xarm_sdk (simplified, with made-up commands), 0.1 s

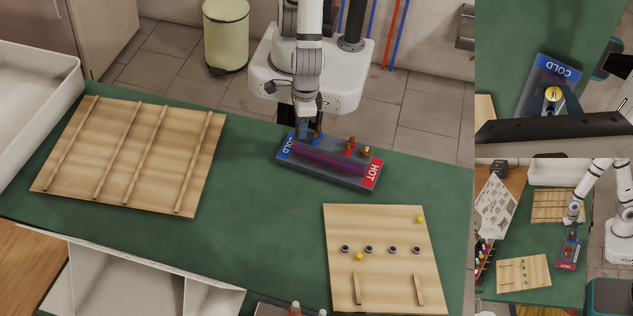R 376 98 94, 0 1 -100, -92 -39 0, 35. Base. Camera 1456 284 1156, -64 -22 -74, -32 95 0
arm.set_servo_cartesian([376.0, 98.3, 94.2, -179.7, 0.3, -66.9])
arm.set_gripper_position(271)
base.move(0.0, 0.0, 0.0)

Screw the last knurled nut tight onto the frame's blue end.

arm.set_servo_cartesian([376.0, 98.4, 94.1, -179.9, -0.2, -36.9])
base.move(-0.1, 0.0, 0.0)
